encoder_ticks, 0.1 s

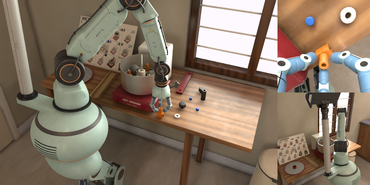R joints 48 36 124 21 16 87, 238 -302 57, 0 0 -100, -91 -41 0, 27, tips 0 -22 147, 19 11 147, -19 11 147. Torso joints 278. Base. Camera -765 -689 979, 71 36 -61, 44 -90 -2
2598,2455,3457,2288,2235,3043,27,0,-22,147,19,11,147,-19,11,147,278,0,0,2048

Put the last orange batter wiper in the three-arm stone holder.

2598,2455,3457,2288,2235,3043,20,0,-20,146,17,10,146,-17,10,146,278,0,0,2048
